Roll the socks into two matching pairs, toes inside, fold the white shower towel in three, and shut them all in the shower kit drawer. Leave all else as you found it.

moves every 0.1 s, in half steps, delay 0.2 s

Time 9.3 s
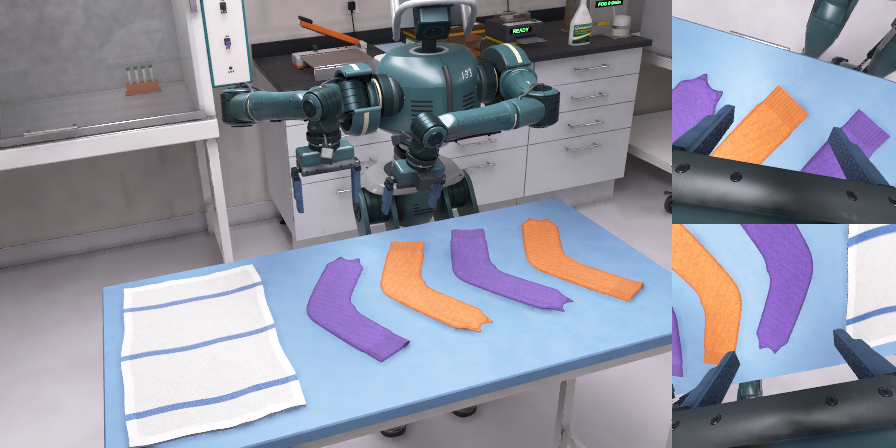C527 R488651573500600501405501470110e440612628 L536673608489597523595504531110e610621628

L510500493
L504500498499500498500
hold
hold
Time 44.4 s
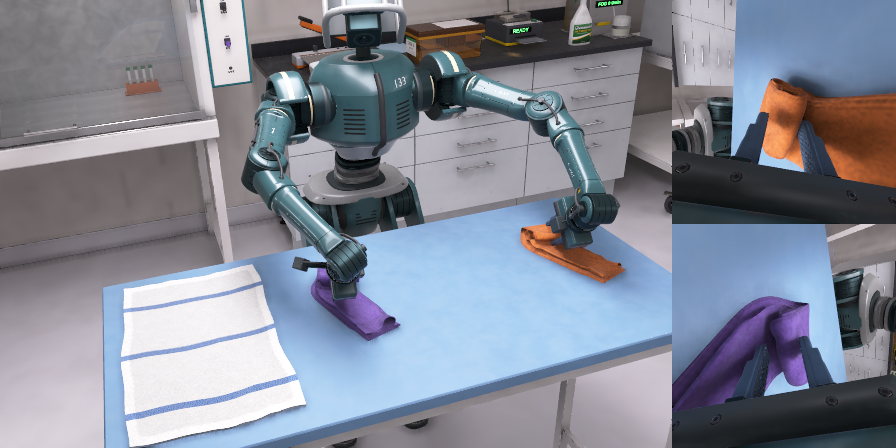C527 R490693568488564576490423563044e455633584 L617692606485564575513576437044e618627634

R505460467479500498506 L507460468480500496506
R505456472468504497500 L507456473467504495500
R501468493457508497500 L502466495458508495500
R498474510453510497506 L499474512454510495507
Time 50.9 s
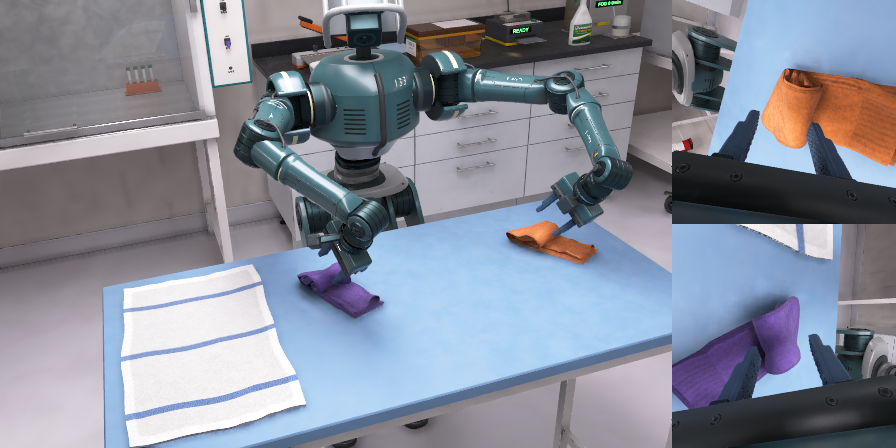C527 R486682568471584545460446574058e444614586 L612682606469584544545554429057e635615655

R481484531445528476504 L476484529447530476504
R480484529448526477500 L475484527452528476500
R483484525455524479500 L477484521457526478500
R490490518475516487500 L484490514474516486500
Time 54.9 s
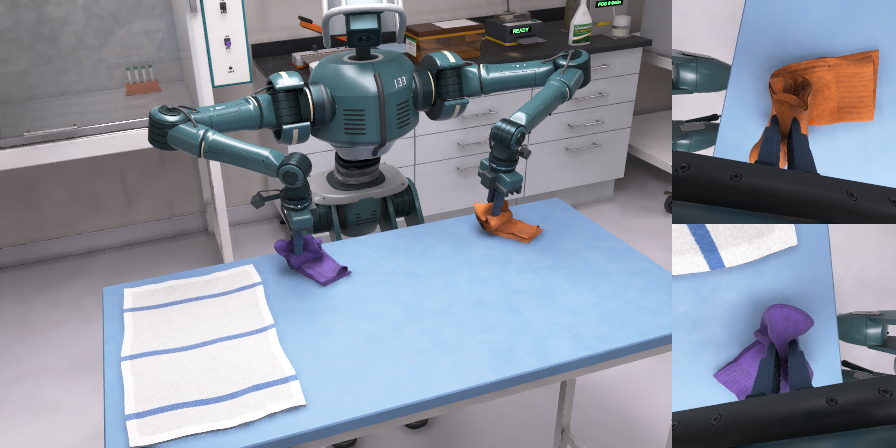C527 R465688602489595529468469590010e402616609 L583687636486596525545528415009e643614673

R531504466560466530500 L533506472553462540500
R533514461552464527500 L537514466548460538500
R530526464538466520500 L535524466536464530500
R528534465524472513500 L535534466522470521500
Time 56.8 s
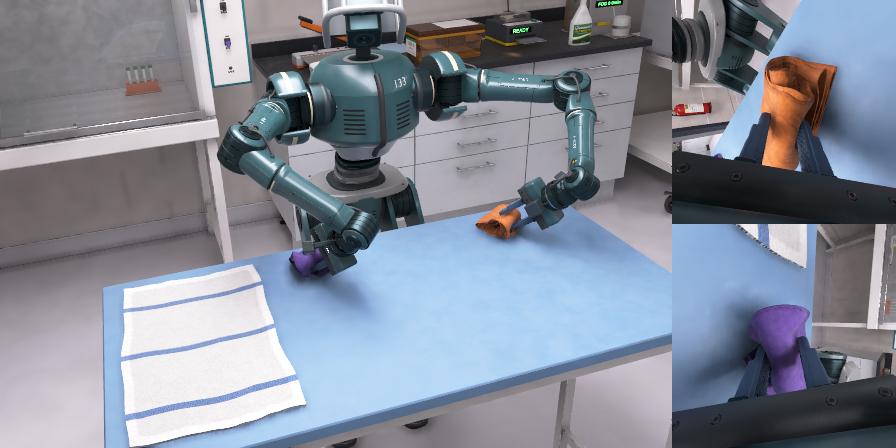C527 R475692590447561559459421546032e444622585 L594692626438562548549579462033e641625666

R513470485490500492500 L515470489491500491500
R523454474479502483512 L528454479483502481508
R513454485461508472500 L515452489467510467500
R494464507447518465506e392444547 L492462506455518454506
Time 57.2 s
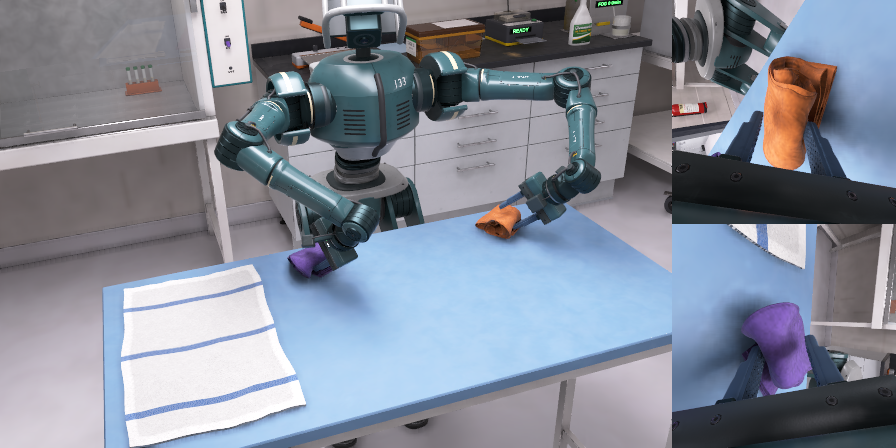C527 R478685587454572552453430554055e442617586 L598685623445572543556570455055e642621668

R478472523440524459500 L474470520446524450500
R472478530440524459505 L468478526446528450505
R473480532441524461500 L465480525447528451500
R476480529447522465500 L466480522454524457500
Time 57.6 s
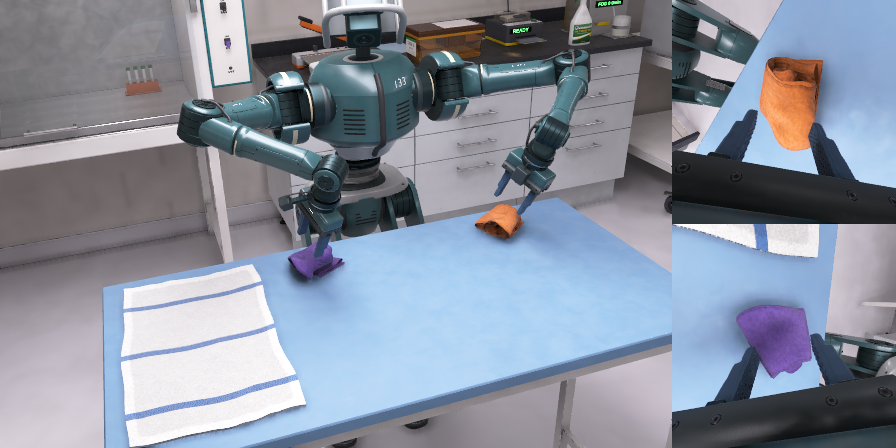C527 R473680592485597519451476584066e415609600 L592679627483597516562523425066e644613679

R485486520468514477500 L480488514471514474500
L494496505
R500502500500500500500
hold
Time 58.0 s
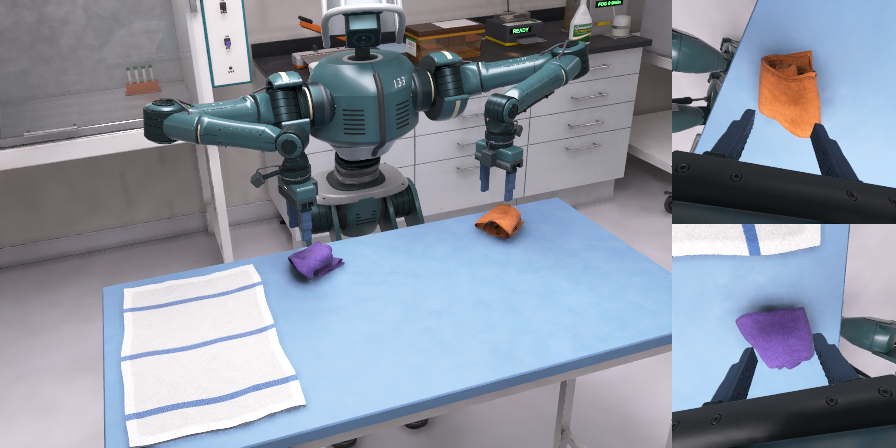C527 R470677595500600500457501590066e398614614 L589677630500600499558499418066e644610680

hold
hold
hold
hold
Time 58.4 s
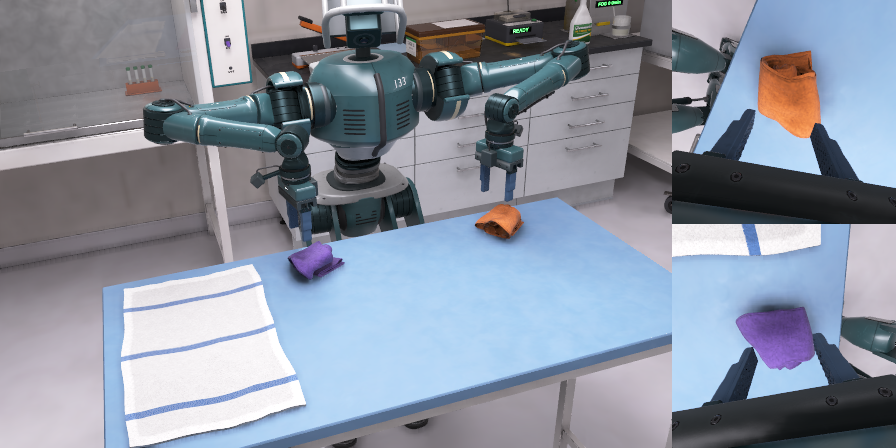C527 R470678595500600500457500590066e398614614 L589677630500600500558500418066e644610680

R500500500
R517500508500502500495 L487500499503506501495e493486484
R546500523504506500500 L462500498505514502500
R571498536508510503493e566462437 L444500497508520503489
R589498545511512504500e591454426 L432498496509524505500
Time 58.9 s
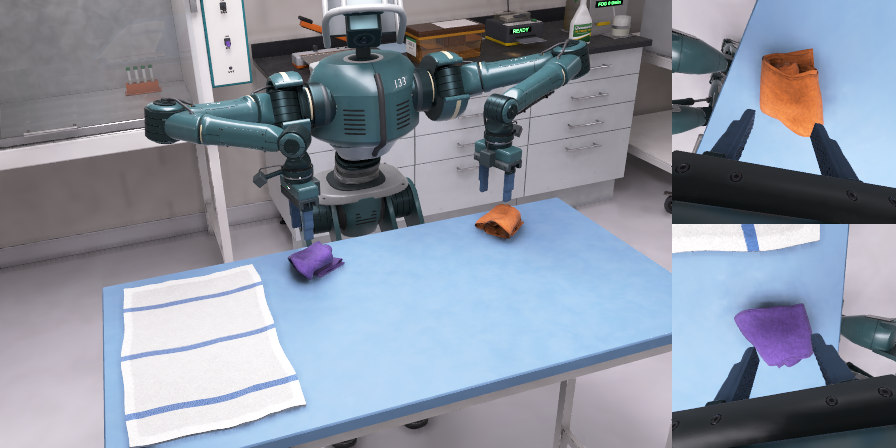C527 R475678597500600501458499591061e402612611 L585677629499600502554502416066e642607676

R597498550510514502494 L428498495509526505486
R600498551510514502500 L426498496509526505500
R591498546510514502496 L431498498509524505496
R577498540510512502500 L442498498509520505500
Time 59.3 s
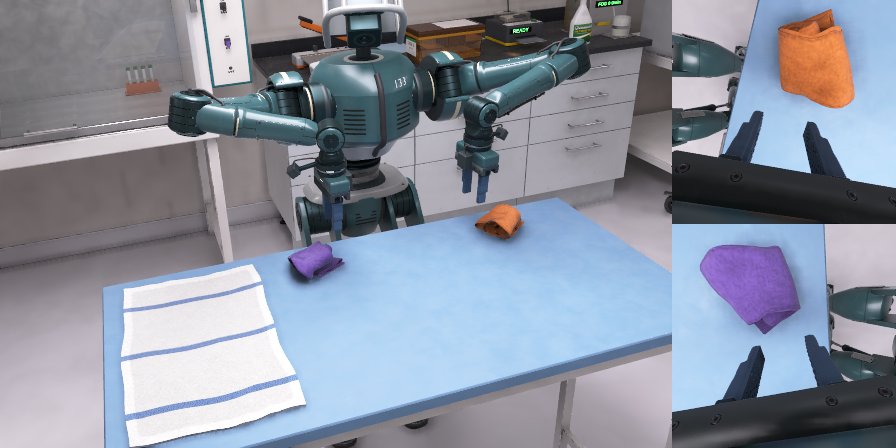C527 R494677607497600508467491594049e423604596 L570677628497600509537509408048e635604660

R553498529507508501500e563490478 L457498497506516504500
R524498513504504498500e524492494 L479500498
hold
R500500500
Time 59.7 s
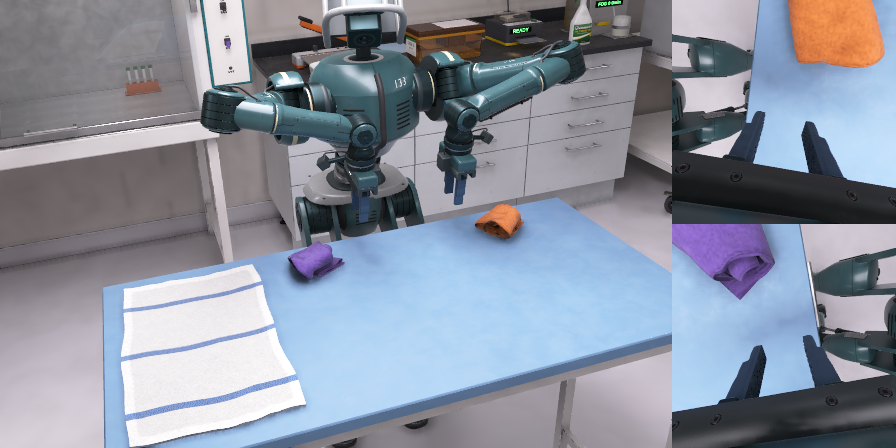C527 R505677614496599513474486595045e437602590 L561676628496599513526514405044e630603652

hold
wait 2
B500499500
B500497500
B500494500
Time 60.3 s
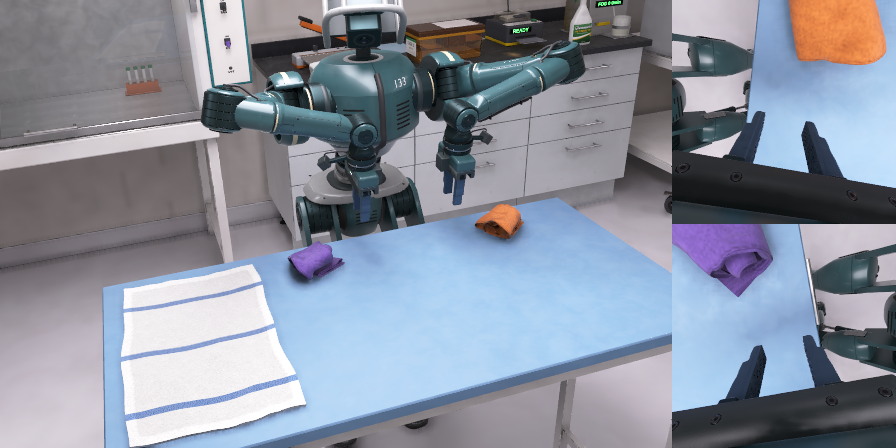C527 R505677613496599513474486595045e437602591 L561676628496599513526514405044e630603652

B500491500
B500488500
B500486500
B500483500
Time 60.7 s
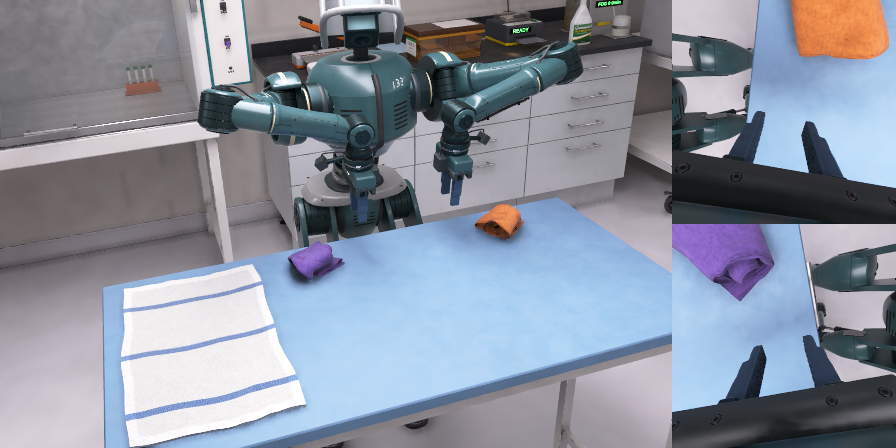C527 R503677613496599513474486595045e433602590 L559676627496599513527514405044e627603651

B499481500
B499479500
B499477500
B500474500
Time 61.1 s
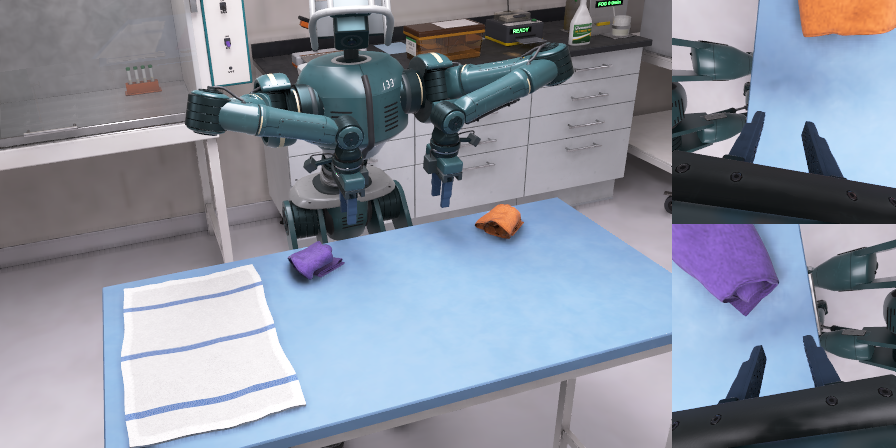C527 R494677610496599513474486595045e426602587 L550676625496599513527514405044e619603649

B500472500
B500470500
B499469500
B499467500
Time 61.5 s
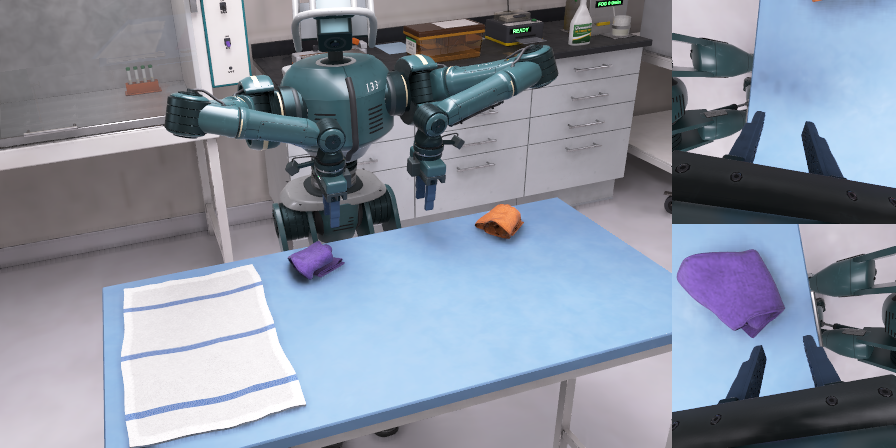C527 R483677607496599513474486595045e414602584 L539676622496599513527514405044e608603645

B499465500
B500464499
B500463499
B500462500
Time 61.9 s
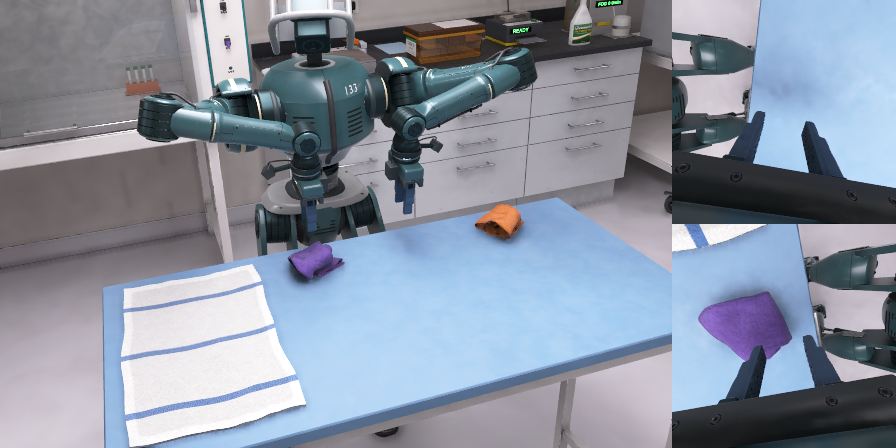C527 R469677603496599513474486595045e400602580 L525676618496599513526514405044e594603641

B499461500
B499461500
B499460500
B500459500
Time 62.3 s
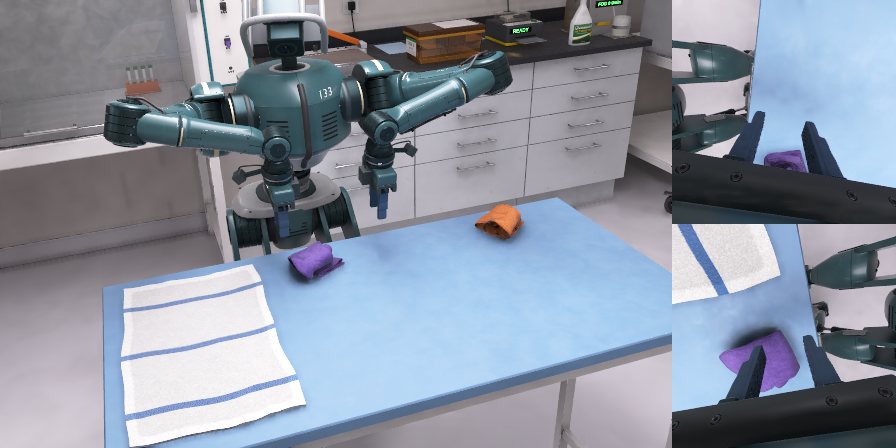C527 R453677598496599513474486595045e384602576 L509676613496599513526514405044e578603636

B500459500
B499459500
B499459500
B499460500
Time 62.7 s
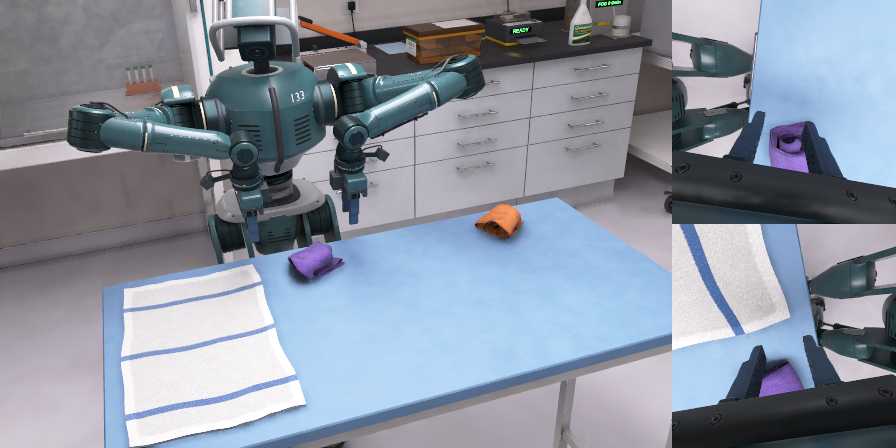C527 R438677594496599513474486595045e368602571 L495676608496599513526514405044e561603632

B499460500
B499460500
B500461500
B500463500
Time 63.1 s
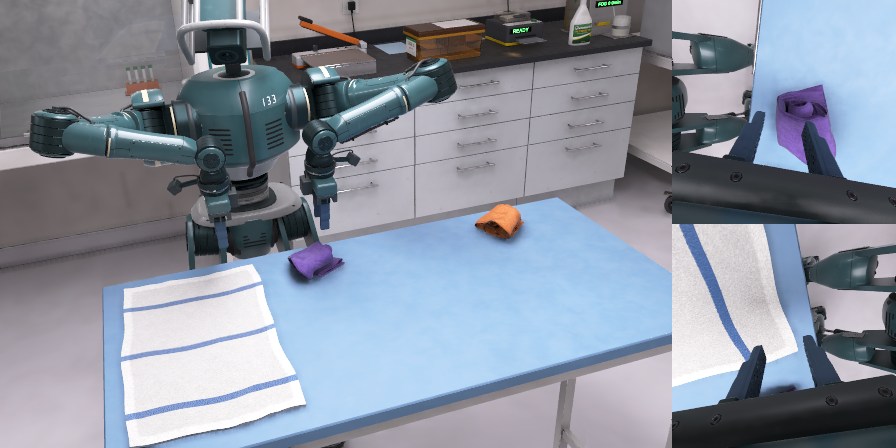C527 R420677589496599513474486595045e351602566 L476676603496599513526514405044e544603627

B499463500
B499464500
B499466499
B500468499
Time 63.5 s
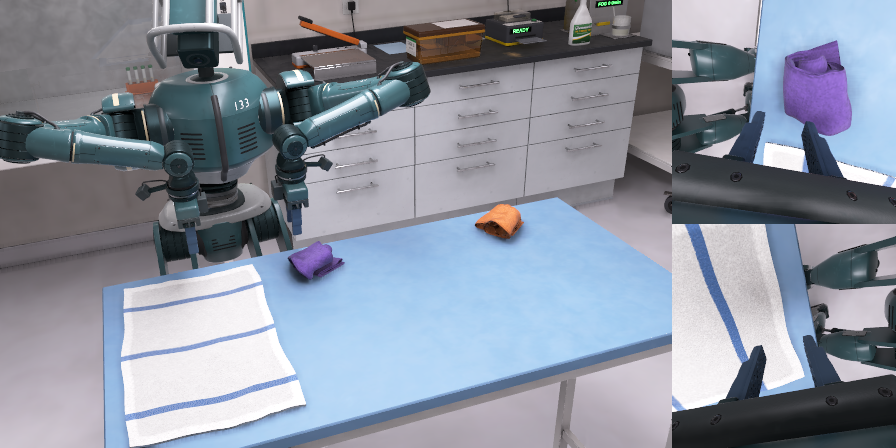C527 R406677585496599513474486595045e336602562 L463676599496599513526514405044e529603623

B500470500
B500471500
B499473500
B499475500
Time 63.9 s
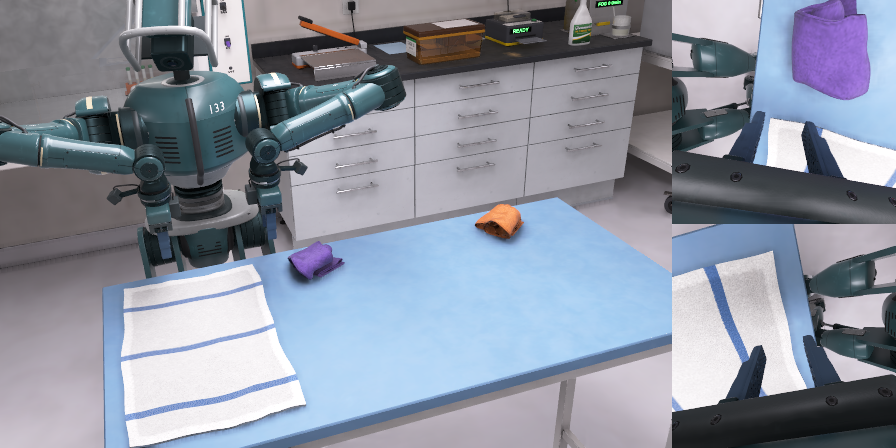C527 R392677581497599513474486596045e323602558 L448676595496599513526514404044e517603619

B500477500
B500480500
B500482500
B500485500
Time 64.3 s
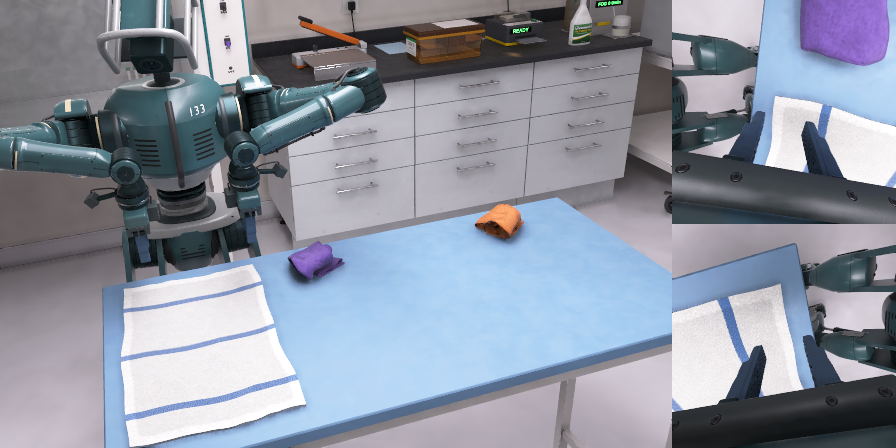C527 R382677578497599514474486596045e313602555 L438676592496599513526514404044e507603616

B500487500
B500489500
B500492500
B500495500
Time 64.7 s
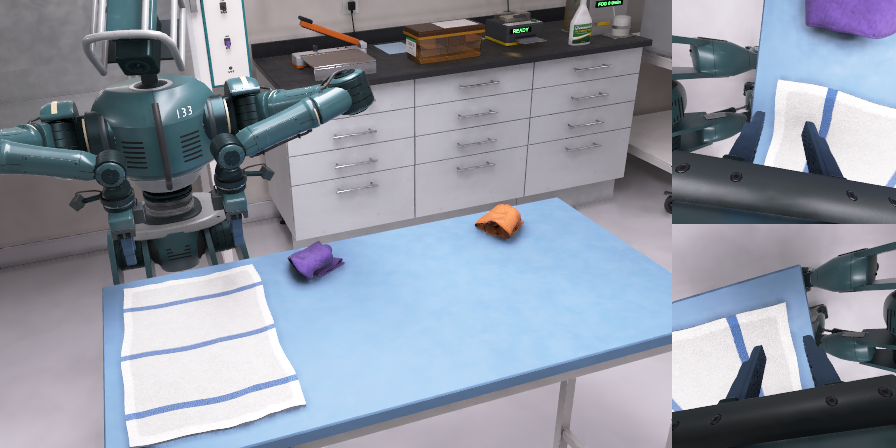C527 R377677576497599513474486596045e308602554 L433676591496599513526514404044e501603614

B499497500
hold
hold
hold
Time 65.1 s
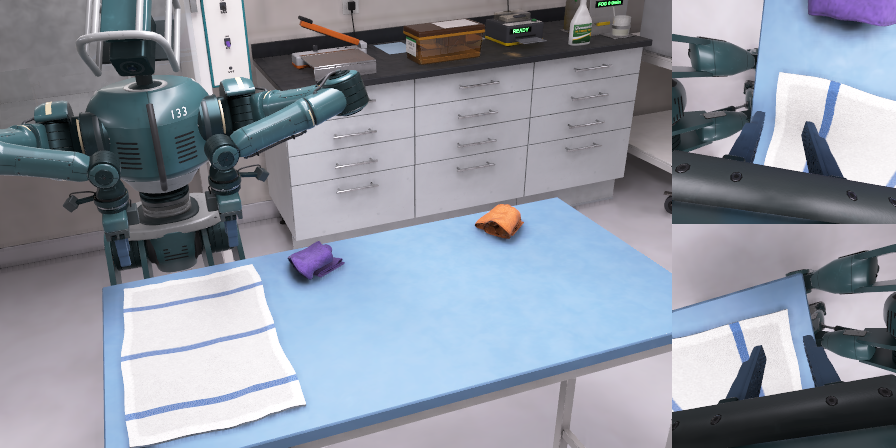C527 R375677576497599513474486596045e306602553 L431676591496599513526514404044e500603614

R500504500 L500504500
R502524504495500498500 L502524505495500498500
R506548508488500497500 L508548512489500496500
R511570510485498496500 L511568515485498496500
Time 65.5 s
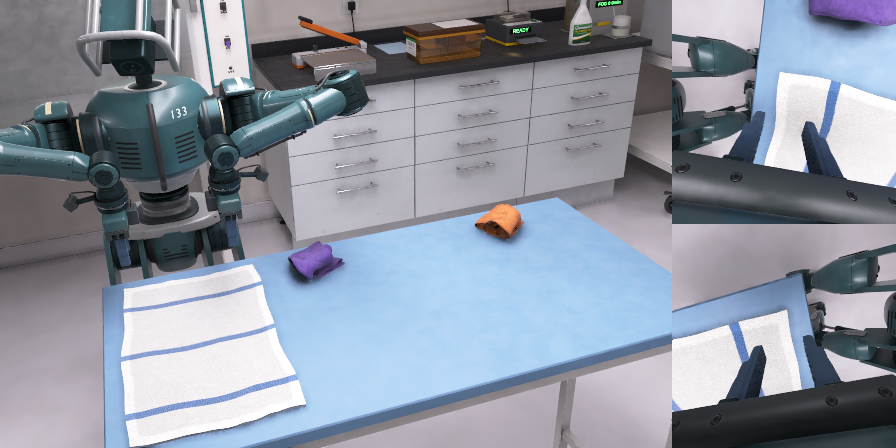C527 R375679576497599512474488596045e307602553 L432678591497599512526512404044e500604614

R512578512483498497500 L512576517485498496500
R508570512488500497500 L507570515488500497500
R503556507492500497500e527526488 L504558509e498526490
R501546502e521522493 L502546504496500500500
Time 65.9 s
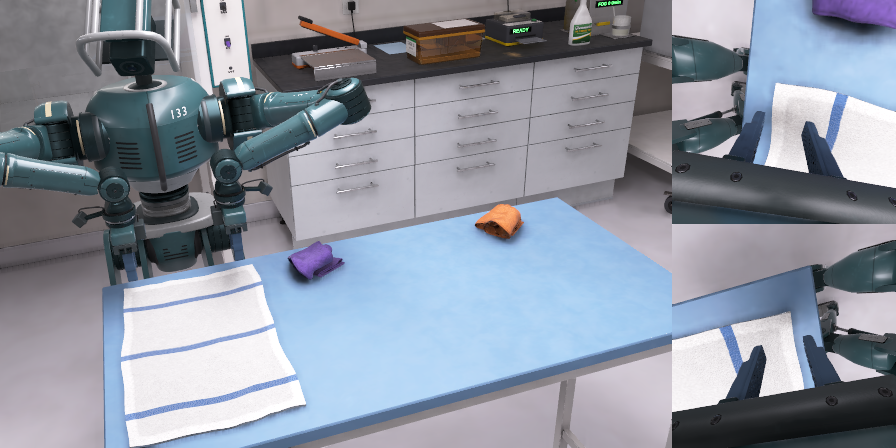C527 R377692579499600502473498596045e315609549 L434691594500600503527503404044e501611613

R501536497500500500485 L502536499497500499485
R503520492500500500500 L503520492
R502510490500500500475 L503508488502500499475
R501510488 L505508487503500501500
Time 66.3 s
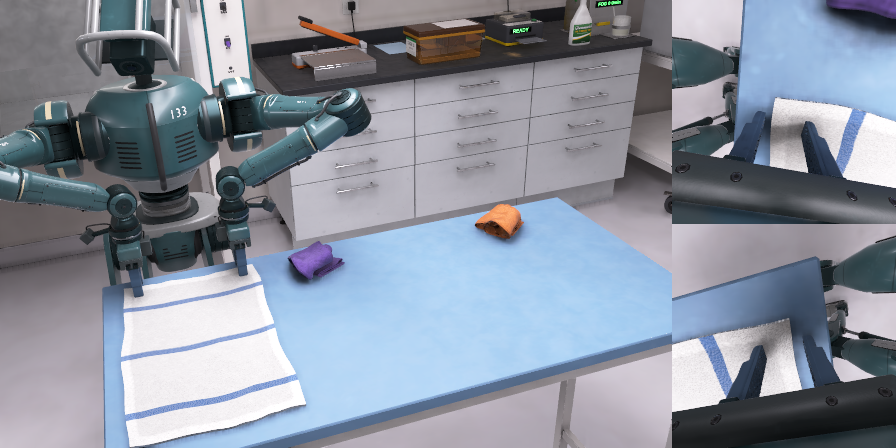C527 R378700578500600499473501596035e318611548 L434700594500600499527499404035e501614611

R501510487504500500490 L505506487503500501490
R501510487505500502493 L505506487503500501493
R502510484503500503494 L506506484503500501494
R501510487 L506506489
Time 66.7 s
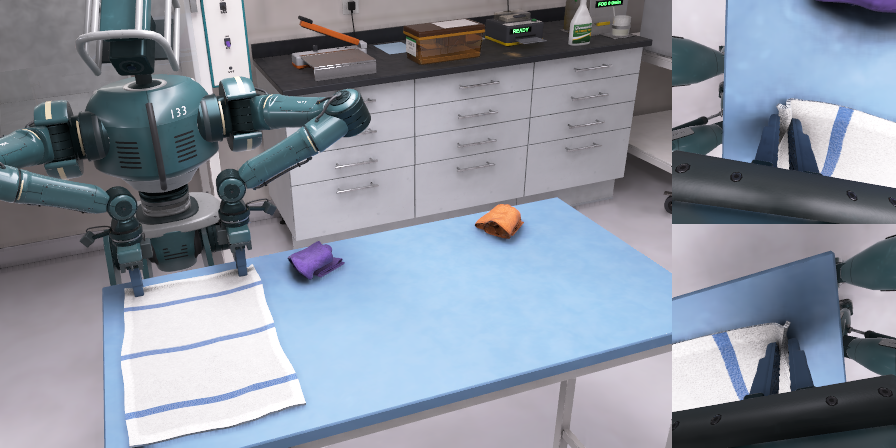C527 R379700575501600499473501596007e317612548 L435700591500600499527499404007e501614611

R500508489 L503504492
R499498494503500501500 L502494495
R499486498504500500500 L501482497504500500500
R500476500505500502490 L500474500507500501490
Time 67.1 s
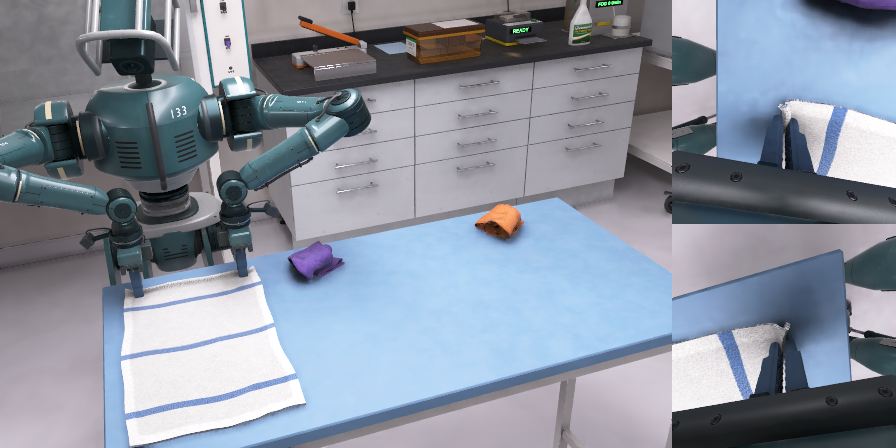C527 R379700574500600500473500596005e316611548 L435699589500600500527500404005e501614611

R498472501 L499472503
R500482500503500501500 L500482500503500501500
L500494500
R500500500
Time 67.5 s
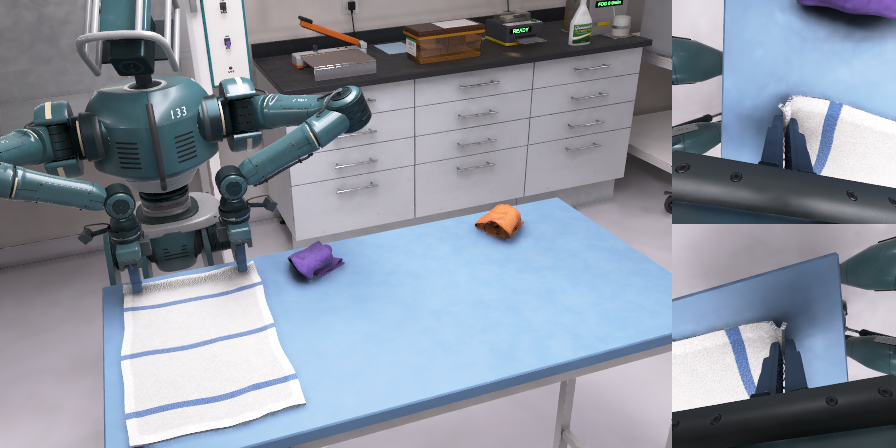C527 R379695574499600502473497596004e315609549 L435695589499600503527503404004e501611612

hold
R499496503503500501500 L499496503503500501500
R496470511512500503500 L498470510512500503500
R494438520523500507500 L495440522525500506500
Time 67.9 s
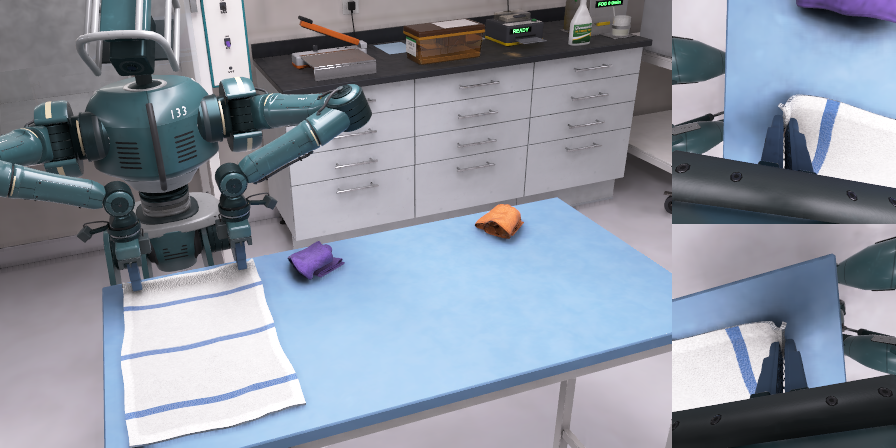C527 R379695574499600504473496596004e315609549 L435694589499600504527504404004e501611613

R488418541530500508500e480468514 L490418540530500508500e502466519
R484412558533500509500 L484412556530500508500
R481414570528500509500 L479414569527500507500
R479420575525500506500 L479418575525500506500
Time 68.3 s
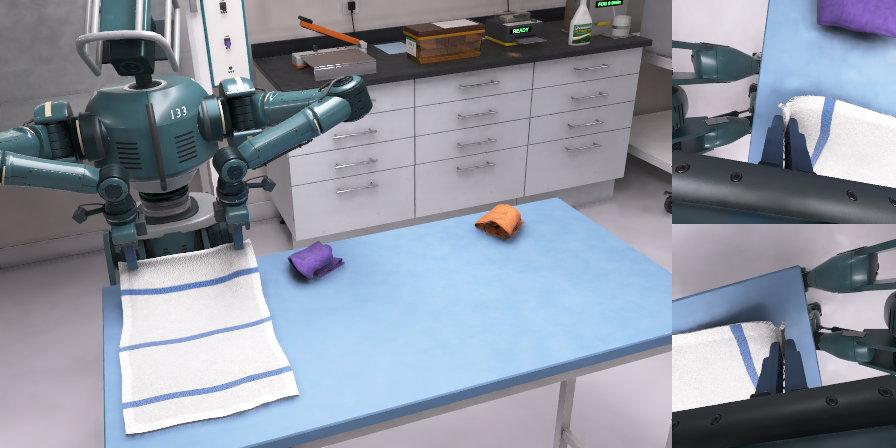C527 R376677583493597525474474593004e310603552 L432676599493597525526526407004e502605616

R482424572525500506500 L481422570525500506500
R486430550525500506500 L486430550525500506500
R501466493519500507500 L503466492520500504500e496496495
R518504433512500503500e509518491 L520506434512500503500e490512478
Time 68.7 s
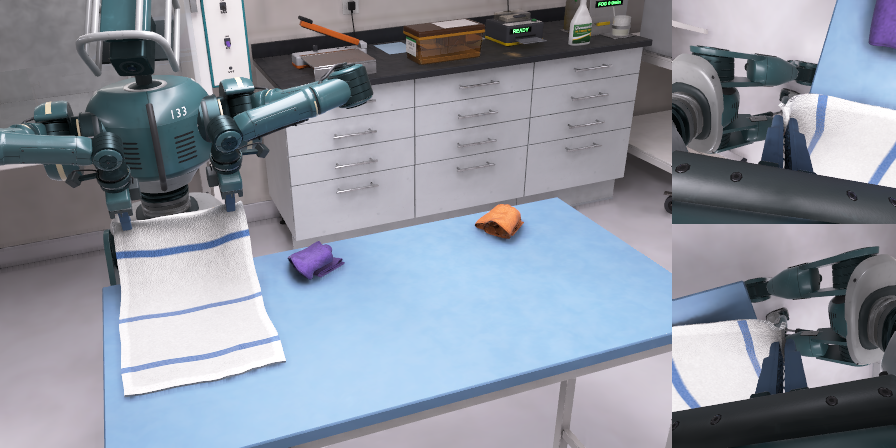C527 R373663595489592538475460588004e307599554 L429662611489592538525540412004e503600621

R526528403510500502500e518528485 L527528404510500502500e486522465
R526534403508500503500e525530482 L526534403508500503500e481526458
R522544413511500504500 L524544412510500502500
R519554421513500505500 L524554421514500502500
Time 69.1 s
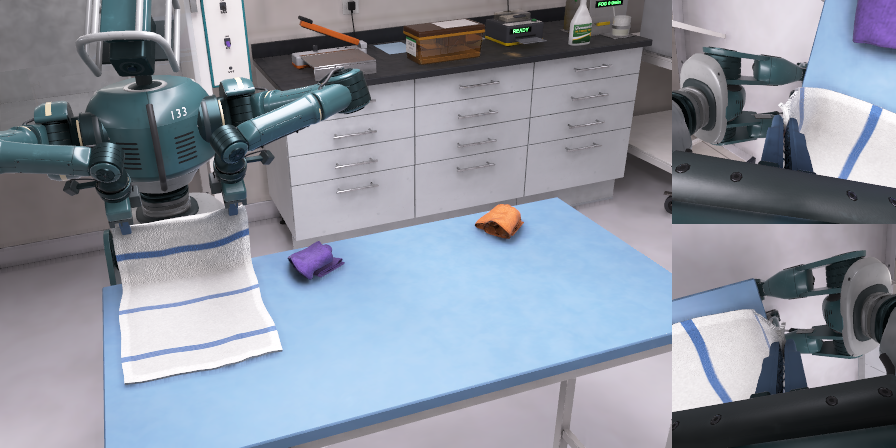C527 R377666579487588546476452585004e310604551 L434665594487588546524548415004e500604614

R517562431518500505500 L521562431520500504500
R516564438520500506500 L520564438520500506500
R513564446520500506500 L517566446520500504500
R512562453516500506500 L514564454517500503500
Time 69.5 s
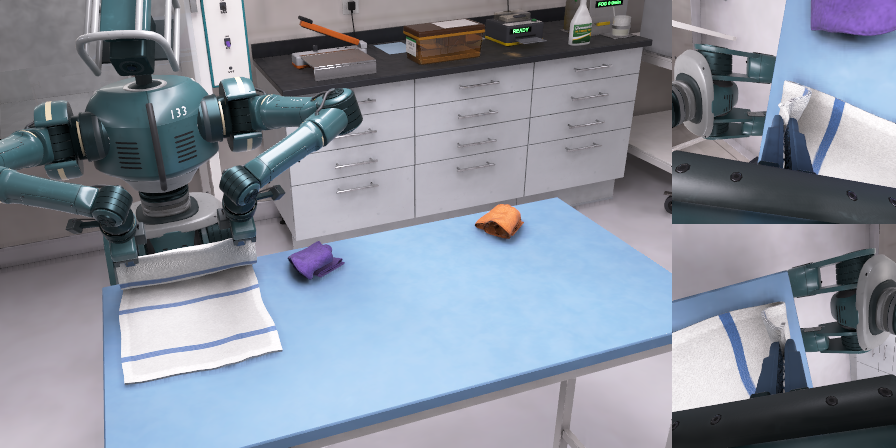C527 R382679562484580558478439576004e319615547 L439679578483579559521561424004e494614604

R510562458513500505500 L512560459514502502500
R508558464511500504500 L512558464510502502500
R507554468511500504500 L510554469509500500500
R506546475508498503510 L509548476507500501510
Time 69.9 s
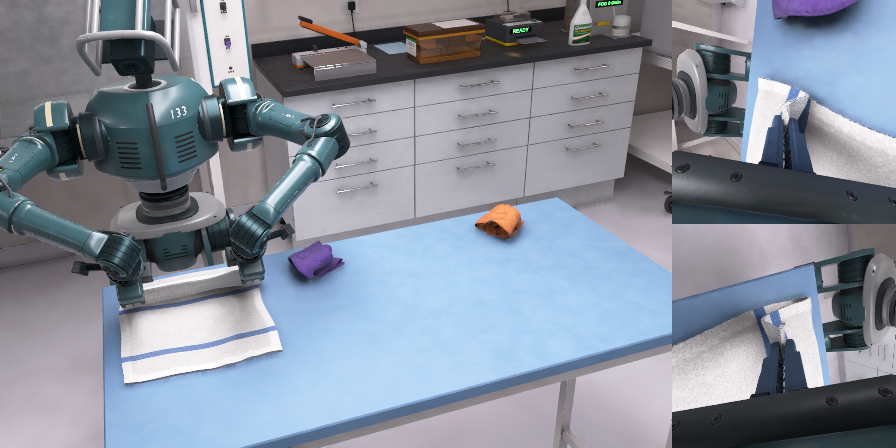C527 R384692554482573566480431570004e328626546 L441691569481573566519569430004e487624596

R503526488 L505526487504500500500
R500504496500500500513 L502504495502500499517
R503486483495500498500 L503486483495500498500e493484494
R510478460488500497507 L510476460488500497506
